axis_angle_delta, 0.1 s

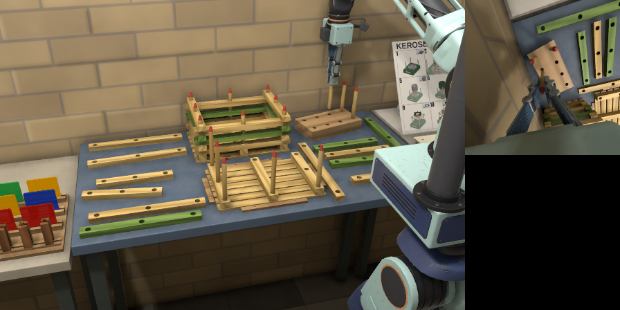R 678 -3 166, 0 0 -100, -100 0 0, 11. Base. Camera -641 627 726, 84 -19 -51, -22 -97 -1

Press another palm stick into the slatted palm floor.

position: -1.6 2.2 3.9; rotation: -0.33 0.93 0.14 0.1; gripper: 0.0
